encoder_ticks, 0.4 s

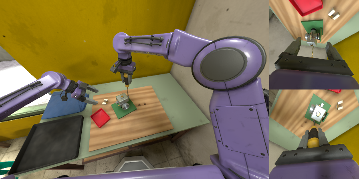R joints 139 -7 40 68 6 -91 91, 534 14 276, 0 0 -100, 40 92 0, 30. L joints 107 73 74 110 -33 -73 -34, 487 212 198, 9 -64 -76, 99 15 0, 85. Torso joints 684. Base. Camera 129 -5 639, 67 -4 -74, -7 -100 0
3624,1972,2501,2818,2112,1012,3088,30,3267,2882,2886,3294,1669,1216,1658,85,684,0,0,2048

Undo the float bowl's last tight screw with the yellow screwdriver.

3693,1877,2358,2823,2290,1040,3683,0,3267,2882,2887,3294,1670,1216,1658,85,684,0,0,2048
